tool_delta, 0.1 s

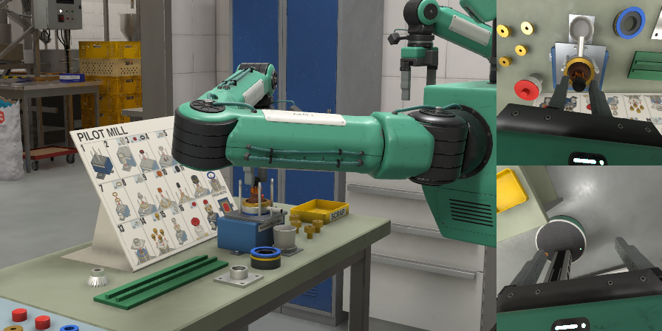R 440 136 1860, 0 100 0, 69 0 72, 110. L 17 288 1508, 0 100 0, -64 0 -76, 32. Camera 440, 0 17 99, 100 0 0

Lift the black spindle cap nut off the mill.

R500500500500500500500 L500500500500500464468
